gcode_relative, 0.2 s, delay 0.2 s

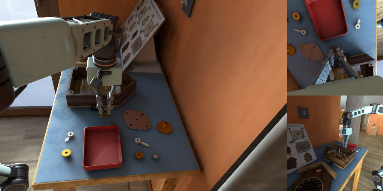R 510 85 55, 0 -1 -100, -98 18 0, 11. Camera 426 -377 540, 32 68 -66, 94 -32 13

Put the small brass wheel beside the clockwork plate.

G91 G1 X0.1 Y0.0 Z-6.4 A0.0 B0.0 C0.0 S0.0
